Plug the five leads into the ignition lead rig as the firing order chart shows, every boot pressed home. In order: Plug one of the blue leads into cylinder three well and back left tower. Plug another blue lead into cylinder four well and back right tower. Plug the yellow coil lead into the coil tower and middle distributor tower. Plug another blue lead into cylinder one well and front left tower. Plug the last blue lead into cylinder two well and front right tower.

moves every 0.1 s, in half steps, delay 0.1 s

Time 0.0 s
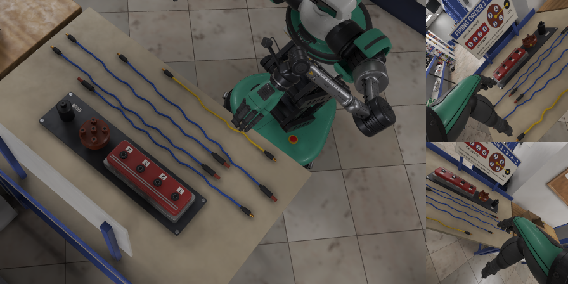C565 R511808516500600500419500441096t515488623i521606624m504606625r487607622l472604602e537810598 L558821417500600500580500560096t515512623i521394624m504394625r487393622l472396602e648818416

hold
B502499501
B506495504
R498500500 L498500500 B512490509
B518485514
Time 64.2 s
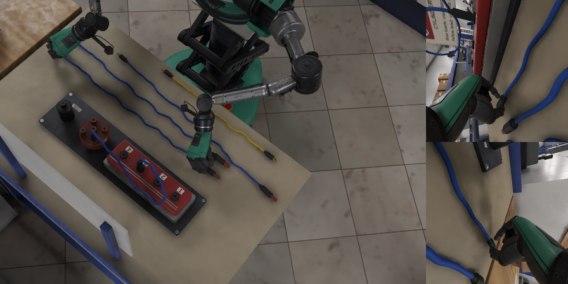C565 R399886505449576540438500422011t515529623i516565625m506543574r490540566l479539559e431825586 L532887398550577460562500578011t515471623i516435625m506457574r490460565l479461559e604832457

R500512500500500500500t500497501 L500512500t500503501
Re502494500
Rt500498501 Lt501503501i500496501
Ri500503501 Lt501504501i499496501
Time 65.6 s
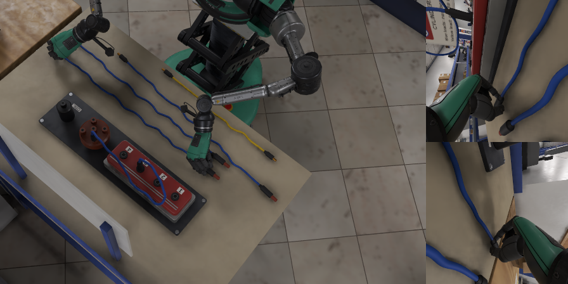C565 R399887504449576539438499421004t515534625i515563627m507543574r490540566l478539560e431825586 L532888398550577459563501578006t514467625i515436627m506457574r490460566l478461560e604832457

Rt500502499i501494498 Lt500498499i501508498
Rt502513496i503483494m500500498r500500498l501500499 Lt502487496i503518494m500500499r500500498l501500498
Rt503524490i505473488m500500497r500500497l501500497 Lt503476490i505528488m500500497r500500497l501500497
Rt504531486i507467484m500500497 L502506502502500498500t504469486i507534483r500500497
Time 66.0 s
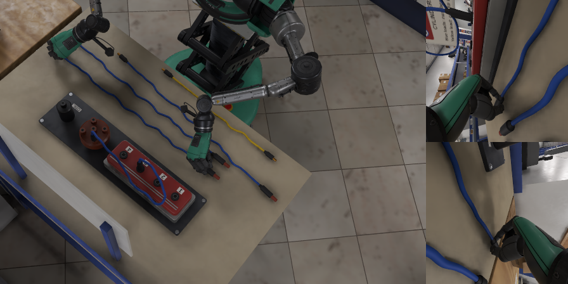C565 R399887504449576539438499421002t515536624i515561626m507543573r490540565l479539558e431825586 L532887398550577459563501578003t515466624i515439627m506457573r490460564l479461558e604832457

Rm500500497r500500497l501500497 Lm500500497r500500497l501500497e496496500
Rm500500497r500500497 Li507534483m500500497r500500497
Rm500500497l500500498 Li507534483m500500497r500500497l500500498
Rm500500497r500500497l500500498 Lm500500497r500500497l500500498
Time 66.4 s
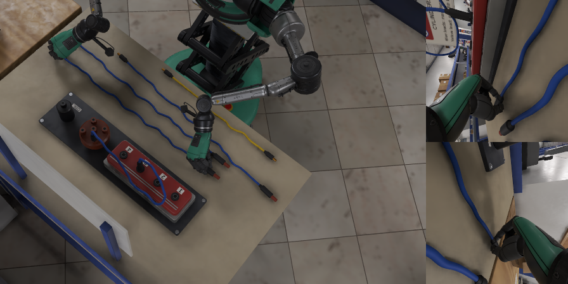C565 R399887504449576539438499421001t515536624i515561626m507544569r491540561l479539555e431825586 L532888398550576459563501578002t515465624i515439626m506456569r490460561l479461555e603832457

R502500502500500498500 L502502502
R506476497495502494500m500500497r499500497l500501498 L498476504505498506500m500500497r500499497l500499498
R509446491489506487500 L493446507511494515500
R513422485481508482500t504526488i506470486m500500497r500501498l500501498 L487420509512492521500m500500497l500499498e509476509
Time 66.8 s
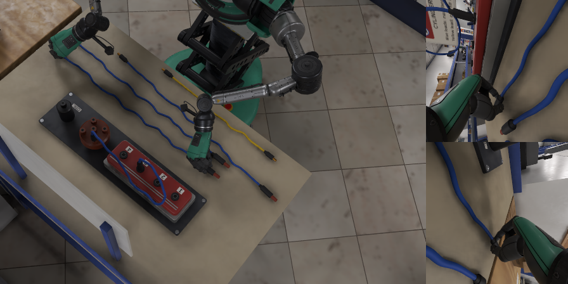C565 R400882504453580537437499423001t514536624i515560626m507544566r490540558l479540553e431824588 L531883399547580463561501579002t515465624i515439626m507456566r490459558l479460553e605831458

R518418481478510480500t503519493i504477491m500500497 L485414509514490523500t503477491i505527488m500500497r499499499e505472508
R518414479476510480500t502513496i503483494m500501498r500501499 L483412509516490527500t502485495i503519493m500499498r499499499l500499499e499476506
R518416477476512478500r499501499l500501499 L481414506518488530500t502486496i503518494r500499499e501480506
R516412475474512478500t503514495 L482412504518488530500t502485495m500499499r500498499l500499499e499480506
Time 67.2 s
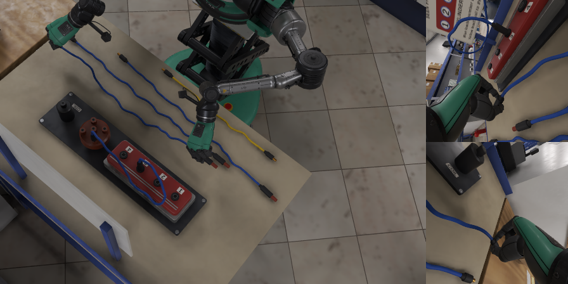C565 R404864499469592525431496428003t514535624i516560626m507545563r490541557l478541551e432820590 L527865401532592475554504584004t514467624i515440626m507455563r490458556l478459551e606825459

R518412475474512478500t503515495r500502499 L483412507518488530500e496478506
R518412475474512478500 L483414509518488530500
R518416475474512478500 L481414508518488530500
R520422476474510476500e511478491 L481422508518490530500
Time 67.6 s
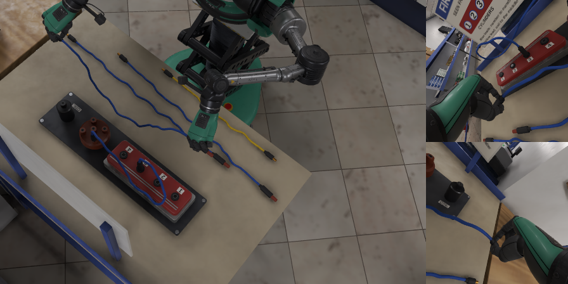C565 R409846493487599509424496435003t515535624i516560626m507545563r490543556l478542551e434816588 L522846403512599489545504589004t515467624i516440627m507455562r490457556l478458550e604821460

R522430474474510476500e511480493 L477430508518490530500
R525444468474512478500 L475444510518488530500
R527458464474512478500 L473456512517488532500
R531468462474512478500 L471466514517488532500
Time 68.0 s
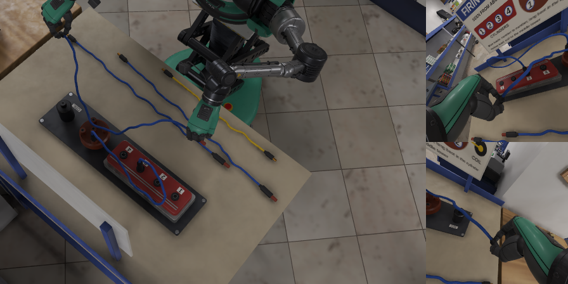C565 R415834486504599490418498443003t515535624i516560626m507545563r490543556l478542551e436813586 L516834405489599502537502593004t515467624i516440627m507455562r490457556l478458550e601819461

R533470461474512478500t502517494i503482494 L469470515518488530500
R533470461474512478500t502520493i504479492 L469472515518488530500e498496502
R531472460474510478500t502523491i504476490 L469472515518490530500t503483494i503519493
R533474463474510478500t502525489i503473488 L471472514515490531500t503480493i503522492
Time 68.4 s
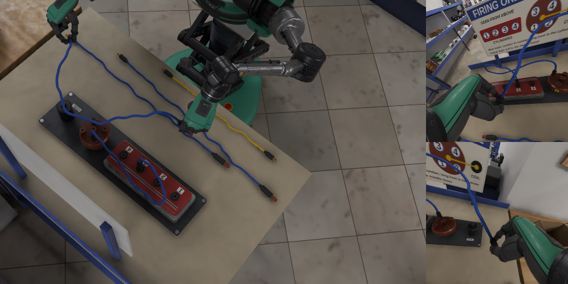C565 R423827476519594471414502450002t516535624i519560626m507545563r490543556l478542551e436813583 L508827409467594512529498596004t515467624i516440627m507455562r490457556l478458550e600818461

R531472462474512478500t503528488i502470486 L469474515515488531500t502484495i502517494
R533472461474512478500t505530486i503468483 L469472515518488530500
R535474461474510478500t506522491i502474489e503498492 L469474515518488530500
R539478461478508478500t506524490i504473488e505496488 L465476513514484525500
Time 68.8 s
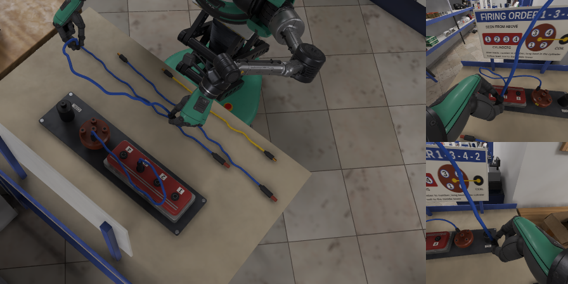C565 R430821467531582452411508456002t514536624i515560626m507545563r490543556l478542551e437813580 L500821412445582519521492597004t516467624i515439626m507455562r490457556l478458550e600819460

R541480461482506478500t506527488i506471487e505498482 L461480511510480521500
R547486462488500481500t503521492i504478491e508496475 L455484508505474514500
R553488460494496481500i504477490 L451488504501468508500
R555492460498494482500t501525490i505474489 L448492502502466504500
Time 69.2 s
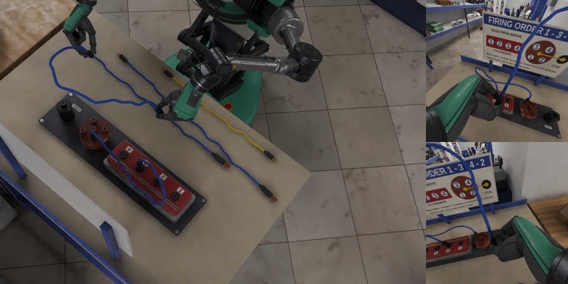C565 R441817459542572445412518456002t518535624i518560626m507545563r490543556l478542551e439812575 L490817413434574511504489599004t516467624i515439626m507455562r490457556l478458550e595817460

R555498462499492484500t501528488i503470486 L446494499500466502500
R547510468501492484500t503530486i502468484 L450504496500470500500e441474511
R534524473503494486500i505468484 L456514494500476498500t501483494i503519493e449480512
R520546480505498488500 L467530487502484498500t501485495i503518494
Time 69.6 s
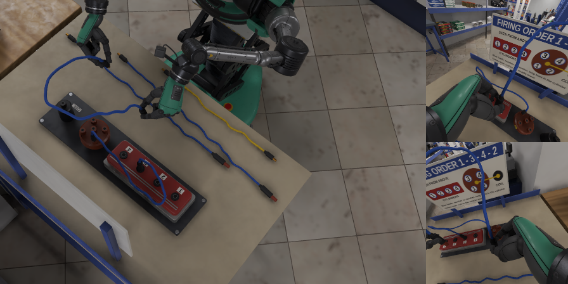C565 R451819452553567448417529452002t516536624i515560626m507545563r490543556l478542551e441813567 L480818411433574497483488598004t516467624i515440626m507455562r490457556l478458550e583812462

R507566485507500489500 L473544482504492496500
R499580488509500491500 L478552478504498496500t501483494i503519493
R495584492509498493500t501523490i505475489e490526495 L480554478504500496500t501484495i503518494
R495584494511500493500t499515495i503483494m500501499 L482554478504500496500
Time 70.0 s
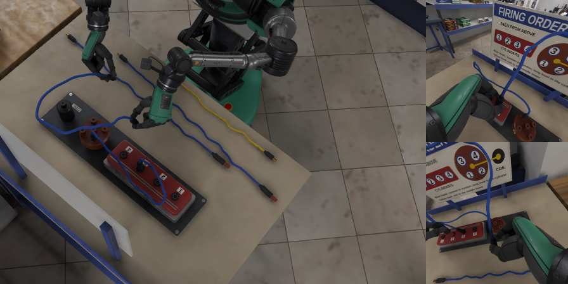C565 R452835449558566453420537453002t518536624i515560626m507545563r490543556l478542551e439819565 L475829407435576497479485597004t516466624i515439627m507455562r490457556l478458550e577815461

R495582494511500491500t499514495i503484494 L480554480504500496500e476516498
R495580492509500493500 L480552480
R495580492508500495500t499516494i503482493 L482554480498500502500
R497574488506500495500t498514495i502483494m500499501 L483558485491498507500t500485495
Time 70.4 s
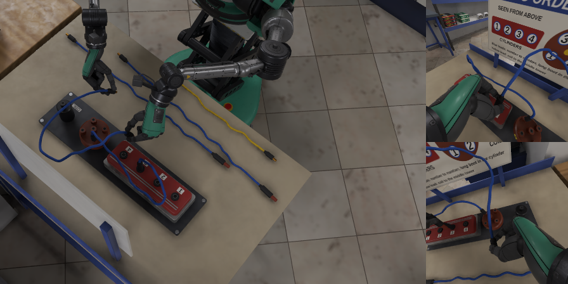C565 R451853447562566457422545456003t518535624i515560626m507546562r490543556l478542551e438826563 L471840402436577499479484596004t516466624i515439627m507455562r490457556l478458550e572820460

R499566486504500496500i503483494 L487556489485498513500
R499558486 L486552497478500518500
R501548488 L490548501476500518500
R501534490 L492536503483500515500t501483494i503519493e517512493
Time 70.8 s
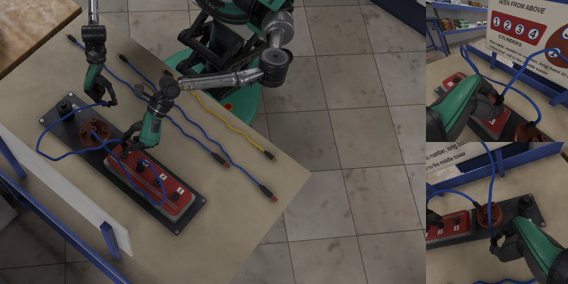C565 R451866444563566459423547457003t517535624i516560626m507545563r490543556l478542551e438832560 L467852400428569488479496598004t515466624i515439627m507455562r490457556l478458550e577826458

R501522494 L494522501489500511500t501485495i503518494
R500510498 L498508500
L500504502498500502500
hold
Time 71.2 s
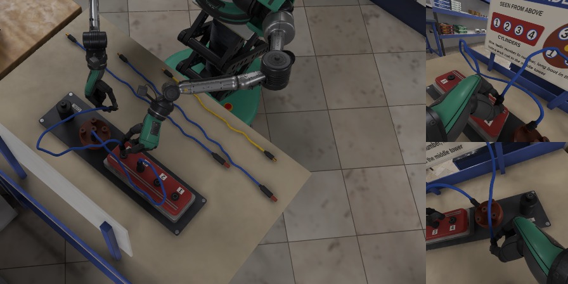C565 R451869443563566459423547457003t516535624i516560626m507545563r490543556l478542551e438833559 L466855400425564485480500598004t515466624i515439627m507455562r490457556l478458550e578827457

hold
hold
hold
hold
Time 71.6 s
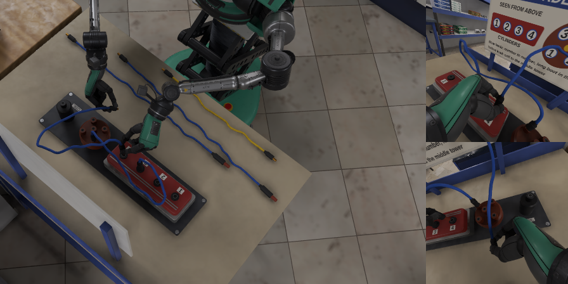C565 R451869443563566459423547457003t516535624i516560626m507545563r490543556l478542551e438833559 L466855400425564485480500598004t515466624i515439627m507455562r490457556l478458550e578827457

R500498502 L500498502
hold
hold
hold
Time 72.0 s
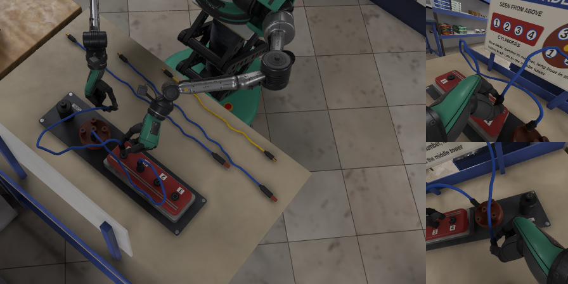C565 R451869443563566459423547457003t516535624i516560626m507545563r490543556l478542551e438833559 L466855401425564484480500598004t515466624i515439627m507455562r490457556l478458550e578827457

hold
hold
hold
hold
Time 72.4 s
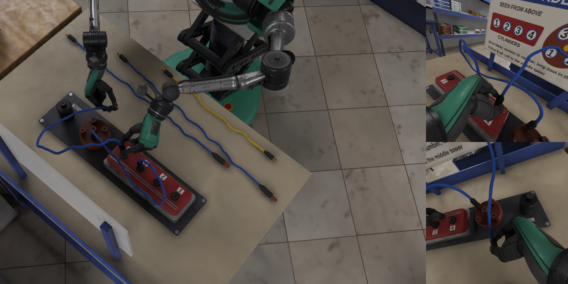C565 R451869443563566459423547457003t516535624i516560626m507545563r490543556l478542551e438833559 L466855401425564485480500598004t515466624i515439627m507455562r490457556l478458550e578827457

hold
hold
Rt499514495
hold
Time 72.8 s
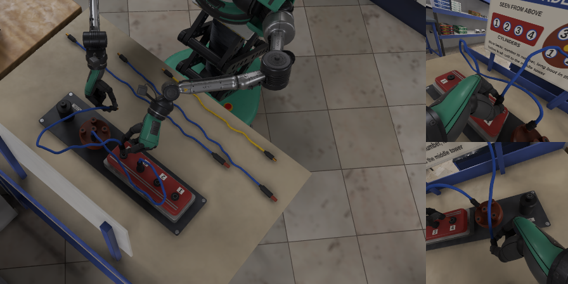C565 R451869443563566459423547457003t516535624i516560626m507545563r490543556l478542551e438833559 L466855401425564485480500598004t515466624i515439627m507455562r490457556l478458550e578827457

hold
hold
hold
hold
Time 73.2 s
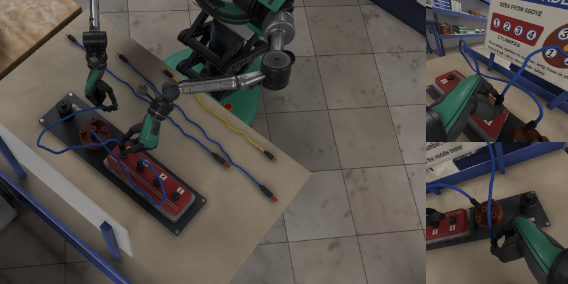C565 R451869443563566459423547457003t515535624i516560626m507545563r490543556l478542551e438833559 L466855401425564485480500598004t515466624i515439627m507455562r490457556l478458550e578827457

hold
hold
hold
hold
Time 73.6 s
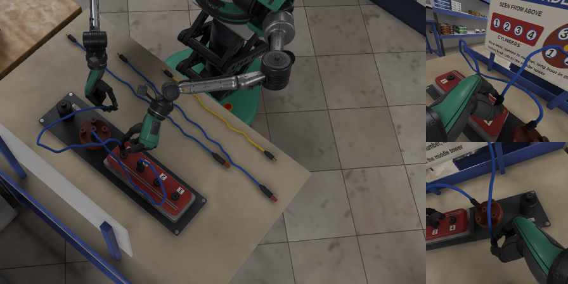C565 R451869443563566459423547457003t514535624i516560626m507545563r490543556l478542551e438833559 L466855401425564485480500598004t515466624i515439627m507455562r490457556l478458550e578827457

hold
hold
hold
hold
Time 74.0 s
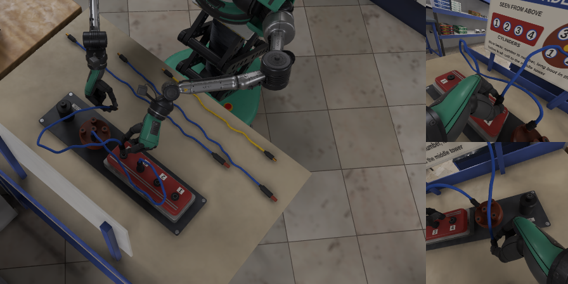C565 R451869443563566459423547457003t514535624i516560626m507545563r490543556l478542551e438833559 L466855401425564485480500598004t515466624i515439627m507455562r490457556l478458550e578827457

hold
hold
hold
hold
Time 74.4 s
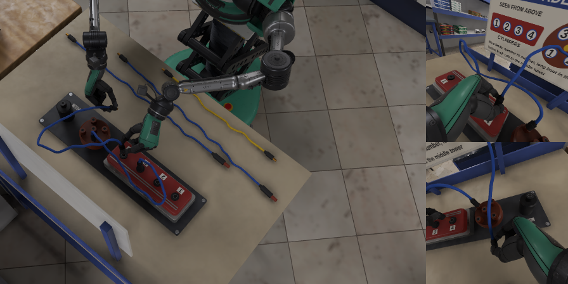C565 R451869443563566459423547457003t514535624i516560626m507545563r490543556l478542551e438833559 L466855401425564485480500598004t515466624i515439627m507455562r490457556l478458550e578827457

hold
hold
Rt502514495
hold
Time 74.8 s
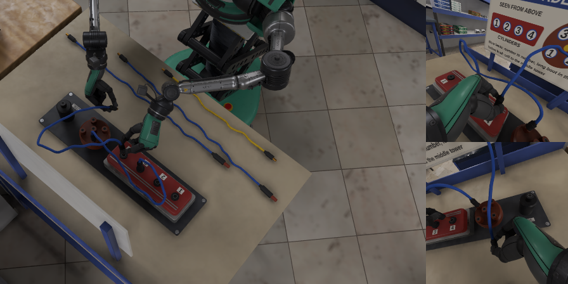C565 R451869443563566459423547457003t514535624i516560626m507545563r490543556l478542551e438833559 L466855401425564485480500598004t515466624i515439627m507455562r490457556l478458550e578827457

hold
hold
hold
hold
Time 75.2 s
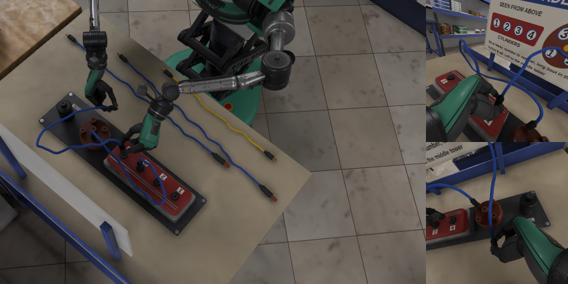C565 R451869443563566459423547457003t515535624i516560626m507545563r490543556l478542551e438833559 L466855401425564485480500598004t515466624i515439627m507455562r490457556l478458550e578827457

hold
hold
hold
hold
hold
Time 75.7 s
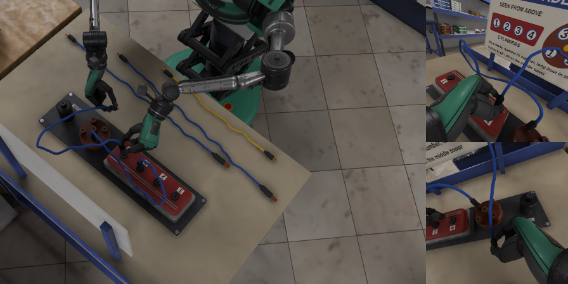C565 R451869443563566459423547457003t515535624i516560626m507545563r490543556l478542551e438833559 L466855401425564485480500598004t515466624i515439627m507455562r490457556l478458550e578827457

hold
hold
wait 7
L500504500
L498510498
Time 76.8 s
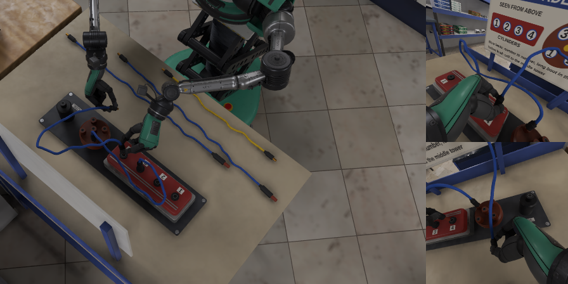C565 R451869443563566459423547457003t515535624i516560626m507545563r490543556l478542551e438833559 L466855401425564484480500598004t515466624i515439627m507455562r490457556l478458550e578827457

L498512498
L498510500
L500510500
L500508500
